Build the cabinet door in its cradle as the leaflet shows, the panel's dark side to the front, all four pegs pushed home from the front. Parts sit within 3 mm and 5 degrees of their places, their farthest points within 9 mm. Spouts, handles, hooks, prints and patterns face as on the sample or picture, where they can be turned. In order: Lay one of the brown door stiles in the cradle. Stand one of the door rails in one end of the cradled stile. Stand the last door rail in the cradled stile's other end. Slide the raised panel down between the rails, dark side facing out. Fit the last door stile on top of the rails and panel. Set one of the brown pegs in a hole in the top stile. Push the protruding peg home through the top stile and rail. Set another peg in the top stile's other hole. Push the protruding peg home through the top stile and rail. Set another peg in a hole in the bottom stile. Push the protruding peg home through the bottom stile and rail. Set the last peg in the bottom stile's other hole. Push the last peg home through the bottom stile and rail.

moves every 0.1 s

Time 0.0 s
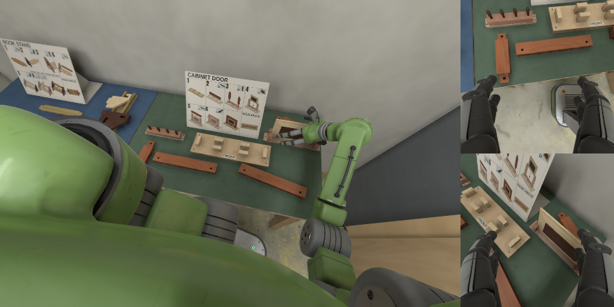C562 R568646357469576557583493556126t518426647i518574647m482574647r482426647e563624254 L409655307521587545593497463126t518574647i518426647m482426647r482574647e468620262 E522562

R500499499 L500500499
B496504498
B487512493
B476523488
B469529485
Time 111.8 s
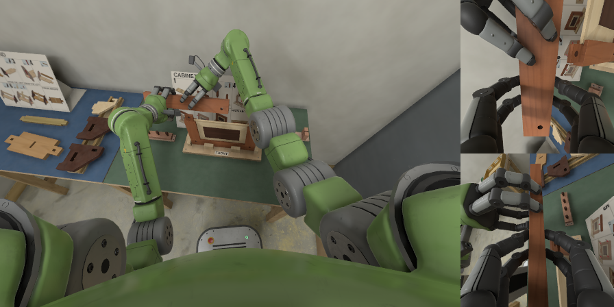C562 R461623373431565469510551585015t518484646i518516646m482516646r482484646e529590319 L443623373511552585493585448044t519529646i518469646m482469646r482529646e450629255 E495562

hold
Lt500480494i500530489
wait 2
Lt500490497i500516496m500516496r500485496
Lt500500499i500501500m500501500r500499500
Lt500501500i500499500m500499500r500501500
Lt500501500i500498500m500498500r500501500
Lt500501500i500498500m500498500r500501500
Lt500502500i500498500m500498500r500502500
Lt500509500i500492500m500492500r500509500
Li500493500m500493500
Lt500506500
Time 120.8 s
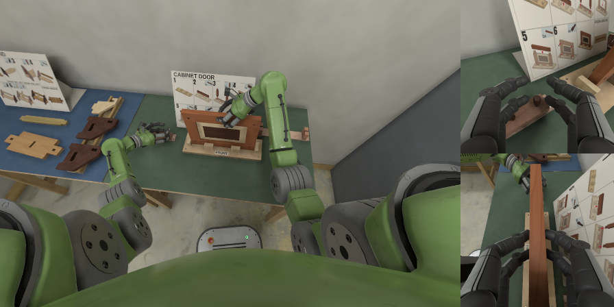C562 R494641368435576509512499599015t518485646i518516646m482516646r482485645e545618290 L418683383554545571580500440028t519522647i518478646m482478646r482522647e425625280 E495562

L502504501
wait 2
R500502499
hold
Lt500491500i500507501m500499500r500492500
Lm500502501r500487496
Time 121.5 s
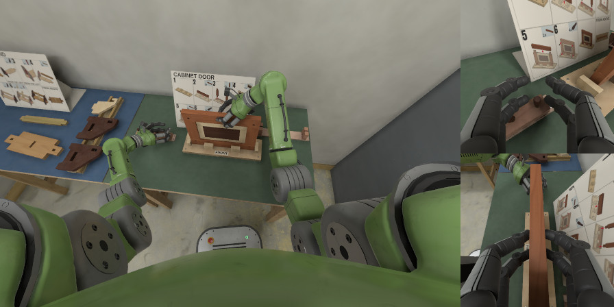C562 R494641368435576509512499599015t518485646i518516646m482516646r482485645e545618290 L418684384553546571580501440025t519520647i518479647m482479646r482520647e425625281 E495562

Li500508500m500511497r500487495
Lm500511497r500487495
Lr500488494
Lr500488494
hold
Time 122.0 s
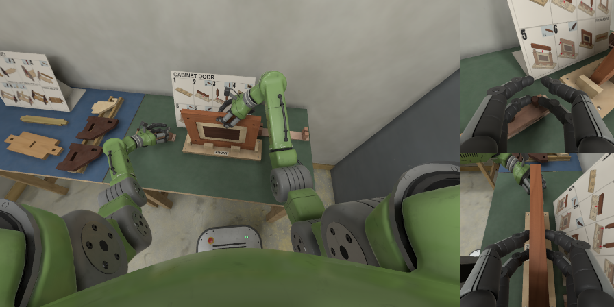C562 R493641368435576509512499599015t518485646i518516646m482516646r482485645e545618290 L418684384553546571580500440010t519513647i518487647m482483646r482509642e425625281 E495562

Lm500507498r500490495
Lr500491496
hold
hold
L500495499
L500489499
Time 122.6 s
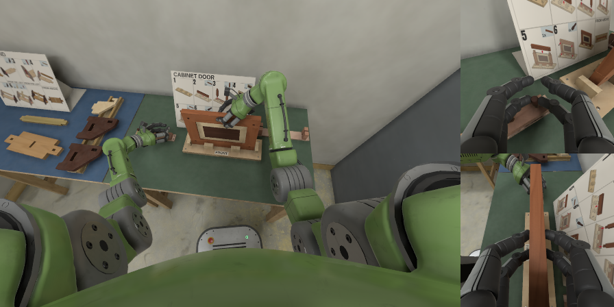C562 R494641368435576509512499599015t518485646i518516646m482516646r482485645e545618290 L418683383553546571580500440010t519513647i518487647m482483646r482508642e425625280 E495562

L502485498502501501500
L505483495504503502500
L508482492507504503500
L510482490510505504500
L513484486513507505500
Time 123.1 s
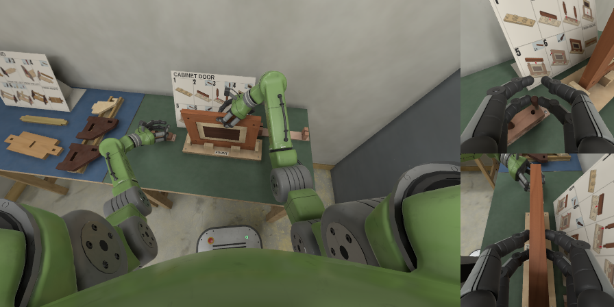C562 R494641368435576509512499599015t518485646i518516646m482516646r482485645e545618290 L421674380555540573576512436010t519513647i518487647m482483646r482508642e429628274 E495562

L515486485515508506500
L516488483515509506500
L516488483515509507500
L516487483516509507500
L516487483516509507500
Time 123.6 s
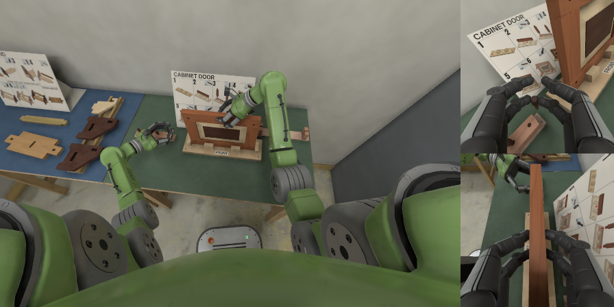C562 R494641368435576509512499599015t518485646i518516646m482516646r482485645e545618290 L430667371563528573562540432010t519513647i518487647m482483646r482508642e435632266 E495562

L515488483516509506500
L514488483516508506500
L514488483516508507500
L515488483516509507500
L515488484516509507500
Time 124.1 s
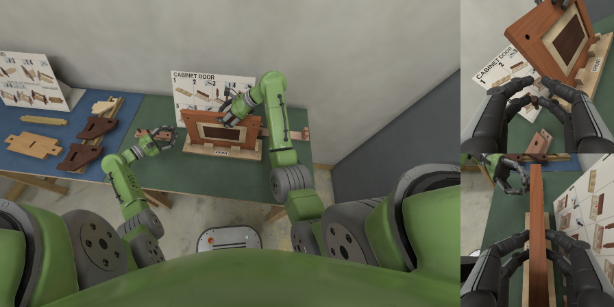C562 R494641368435576509512499599015t518485646i518516646m482516646r482485645e545618290 L438660363571516569545566440010t519513647i518487647m482483646r482508642e439635260 E495562

L514488485516508507500
L514488486516508507500
L514488486516509506500
L514488487516509506500
L514489488516509507500
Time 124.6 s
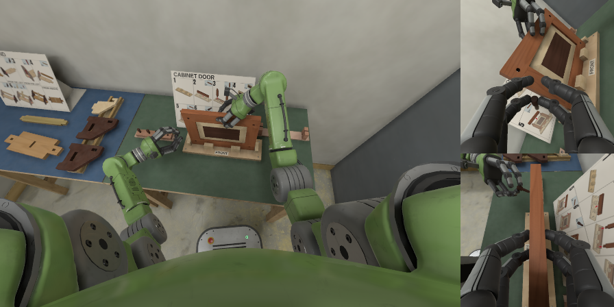C562 R494641368435576509512499599015t518485646i518516646m482516646r482485645e545618290 L445654355579506561527586457010t519513647i518487647m482483646r482508642e441636257 E495562

L514489488516509507500
L514488489515509507500
L514488490515509507500
L514488490516509507500
L514489491516508506500
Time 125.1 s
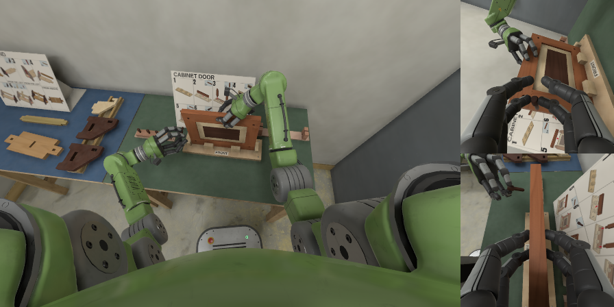C562 R494641368435576509512499599015t518485646i518516646m482516646r482485645e545618290 L452648350587501549509598481010t519513647i518487647m482483646r482508642e442636257 E495562

L514490493515508505500
L512491497512507505500
L510492500510506504500
L507494502507504503500
L505497503504503502500
